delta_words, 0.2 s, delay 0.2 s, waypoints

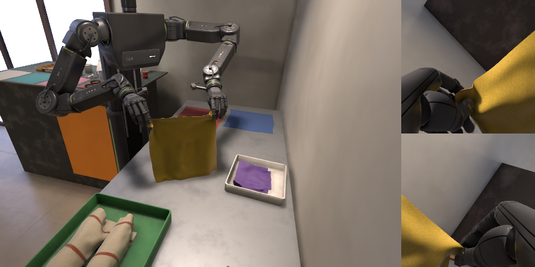R -168 326 680, 44 78 -45, 38 -61 -70, 0, tips 12 33 106, 17 43 106, 5 42 106, -11 39 103, -23 40 92. L 59 337 755, 6 89 -46, -11 46 88, 0, tips 18 -56 95, 18 -64 106, 4 -35 103, -11 -38 102, -23 -40 91. Base. Camera 1383, 1 48 88, 100 -3 0

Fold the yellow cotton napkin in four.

R left 20 down 30 away 50 tipaway 1 ccw 2 tipright 1t504531486i499484494m499492496r500500500l500500500 L left 20 down 30 away 50 tipaway 2t498496498i500503499m500502499r500499500l500500500 B500500500
